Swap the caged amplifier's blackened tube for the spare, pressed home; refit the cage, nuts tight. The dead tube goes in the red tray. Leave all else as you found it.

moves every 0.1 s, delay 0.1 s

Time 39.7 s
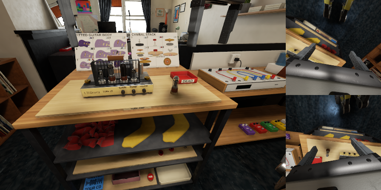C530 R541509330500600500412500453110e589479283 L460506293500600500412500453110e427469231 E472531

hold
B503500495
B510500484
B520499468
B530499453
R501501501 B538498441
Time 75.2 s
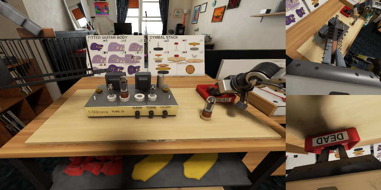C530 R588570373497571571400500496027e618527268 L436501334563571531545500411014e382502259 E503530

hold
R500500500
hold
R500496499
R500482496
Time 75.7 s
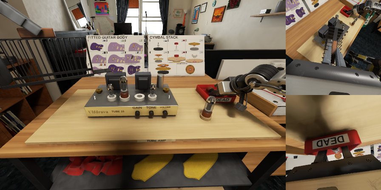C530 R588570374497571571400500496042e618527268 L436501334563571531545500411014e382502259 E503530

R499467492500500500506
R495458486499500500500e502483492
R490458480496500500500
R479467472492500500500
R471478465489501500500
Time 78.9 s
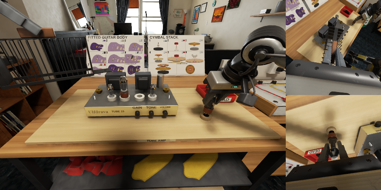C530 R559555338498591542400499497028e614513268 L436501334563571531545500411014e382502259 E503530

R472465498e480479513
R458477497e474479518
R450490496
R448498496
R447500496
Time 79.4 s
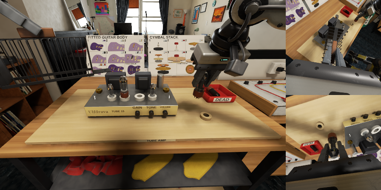C530 R543539337499591542400500498028e603502275 L436501334563571531545500411014e382502259 E503530

R447499496
R447500496e459487518
R447500497e457488516
R447500499e455491514
R452501509500499500500
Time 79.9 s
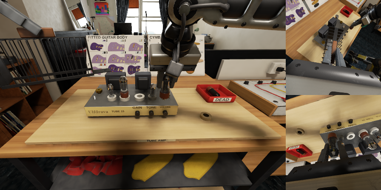C530 R514539335499591542400500498028e582496286 L436501334563571531545500411014e382502259 E503530

R462502526
R475504535
R487508533
R495507524
R500504512
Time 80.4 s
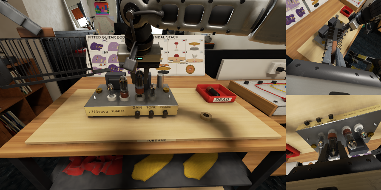C530 R497540345499591541400500497028e562498292 L436501334563571531545500411014e382502259 E503530

hold
hold
hold
R500503500
R501507500
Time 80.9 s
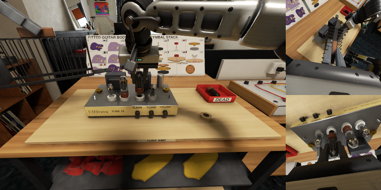C530 R496542350498591542400500497028e561499293 L436501334563571531545500411014e382502259 E503530

R501509500
R501507500
R500505500
R500504500
hold
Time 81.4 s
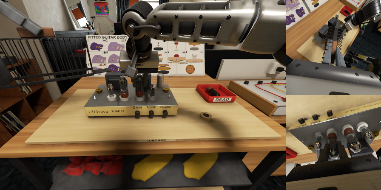C530 R497546350498591542400500497028e561501294 L436501334563571531545500411014e382502259 E503530

hold
hold
R500503500
R500506500
R500507499
R500509499
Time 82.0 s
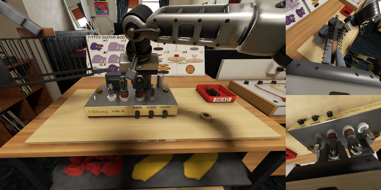C530 R496547350498591542400500497028e562501294 L436501334563571531545500411014e382502259 E503530

R500511500
R500513500
R500513500
hold
hold
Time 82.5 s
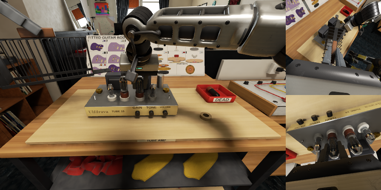C530 R496548350498590543400500497028e562502295 L436501334563571532545500411014e382502259 E503530

R500508499
R500503499
R500500499
R500498499
R500497499
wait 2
R500499499499500500512
R501498497
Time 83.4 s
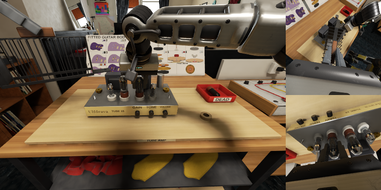C530 R496547350498590543400500497028e562501294 L436501334563571531545500411014e382501259 E503530

R501492485
R502486471 L503500500
R505480462498502501500 L516499504501504500500
R511480462496505503500e519483487 L532499508501508500500
R518486471494509506500 L543500512500510500500
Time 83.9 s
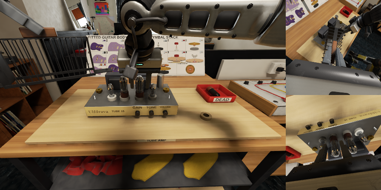C530 R498541340498591542400499498040e566497291 L439501334564571531543500410014e383501260 E503530

R524492480493512508503 L548499512500510500500
R527495486492513509500 L550499513500511500500
R527495488491513509500 L550499513500511500500e531487527
R526496489491513509500 L549500513500511500500e533489527
R525497491491514509500 L549500513501511499500e535492527
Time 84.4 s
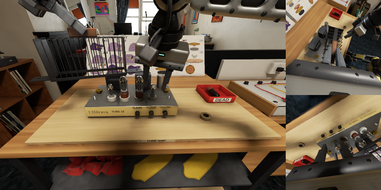C530 R509536329492595531403486519043e580496286 L464501341568571517524500403014e396494274 E503530

R524496494491514509500 L549500513501511499500
R524496497492513509500 L547503512500510500500
R523496501492513509500 L537516509500508500500
R522497504492513509500 L524530506500506500500
R520498507492513509500 L510538504
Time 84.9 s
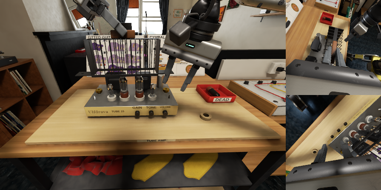C530 R522534326482596519415475546043e593500281 L488504347570571504505500400014e415492288 E503530

R521498509492513509500 L503538501e488512502
R521497512492513509500 L499533499e487509499
R519498513492513508500 L498525499e491508500
R518499514492513508500 L499514500500500500500e495505500
R517498514493512508500
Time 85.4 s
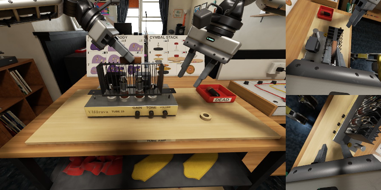C530 R534533331470595511433471569043e600505279 L491523348571571502503501400014e411499290 E503530

R511498508496507505500
L499499500
R499500500
hold
hold
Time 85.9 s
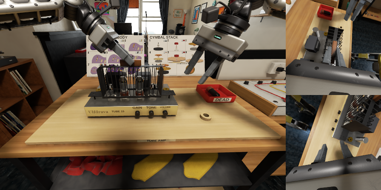C530 R538533335464593508444471577043e602507279 L491524348571571502503501400014e410499290 E503530

hold
hold
hold
R499499500
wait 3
L500501500
L500504500
L500506500499500499500
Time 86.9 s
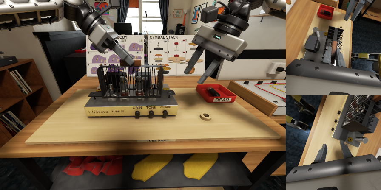C530 R538532335464593508444471577043e602507279 L491524348571571502503501400014e410499290 E503530

L500506500
hold
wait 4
L501499499
hold
hold
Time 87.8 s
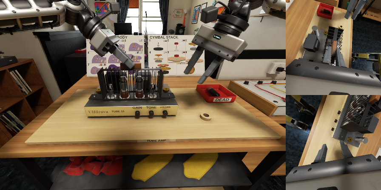C530 R538532335464593508444471577043e602506279 L491526348571571502502500400014e410500290 E503530

hold
L500503499
L500507499
L500508500
R500500501499501501500 L501506501500500500519
R499501509496506504500
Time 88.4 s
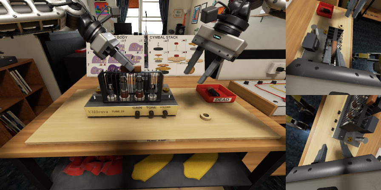C530 R538532335464593508444471577043e602506279 L491529348571570502503500400019e409501291 E503530

R497503518493511507500e493501507 L499499500500500500507
R496504523492514509500 L495485501500499500500
R496503523491514510500 L489472502
R496502523491514510500 L474476504500497500500
R496502524492514509500 L457488508500494500500
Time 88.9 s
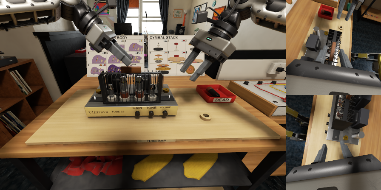C530 R536534345452587505466476591043e598508283 L488522349571571503504500400039e409500290 E503530

R495502523492514509500 L448494510500493500500e479502486
R495504523492514510500 L448495510500493500500e482502486
R494507522492515510500 L449500510500493500500
R490510521491515509500 L452507511500492500503
R485516518492514509500 L465525511499491501500
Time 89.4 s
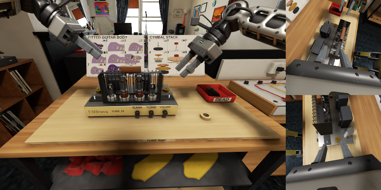C530 R533536357438578506495488599043e592512289 L461519354570570512517500401039e399501283 E503530

R481524514492513509500 L482541512499490501500
R480528508494510507500 L495550511500490500500e486515495
R480525503496507505500 L500550509500491500500
R488515500498504503500 L502542507500493500500
L502533506500495500500
